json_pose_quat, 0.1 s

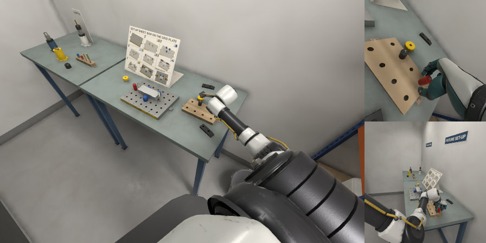R 441 -560 40, 0 0 -100, 70 -72 0, 34, tips 15 22 124, 24 72 125, 6 71 125, -10 40 66, -21 39 59. Base. Head -35 50. Camera 54 -50 679, 52 -37 -77, -58 -81 0
{"arm": {"position": [0.441, -0.560, 0.040], "rotation": [0.001, -0.927, -0.376, 0.000], "gripper": 0.034, "thumb": [0.015, 0.022, 0.124], "index": [0.024, 0.072, 0.125], "middle": [0.006, 0.071, 0.125], "ring": [-0.010, 0.040, 0.066], "little": [-0.021, 0.039, 0.059]}, "base": [0.000, 0.000, 0.000], "head": [-0.619, 0.879]}

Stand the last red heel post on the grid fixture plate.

{"arm": {"gripper": 0.030, "thumb": [0.015, 0.026, 0.124], "index": [0.024, 0.068, 0.125], "middle": [0.006, 0.066, 0.125], "little": [-0.022, 0.039, 0.060]}}
